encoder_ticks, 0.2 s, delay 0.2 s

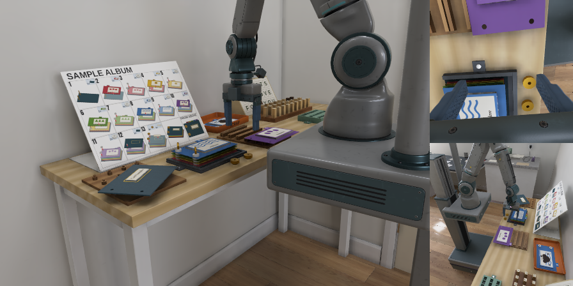R joints -12 23 -21 136 22 24 65, 402 -40 88, 0 2 -100, -100 6 0, 92. Torso joints 510. Base. Camera -169 797 338, 60 -74 -29, -78 -62 -4
1917,2308,1808,3592,2299,2326,2791,92,510,0,0,2048

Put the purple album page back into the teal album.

2123,2334,1822,3574,2304,2319,2585,92,510,0,0,2048
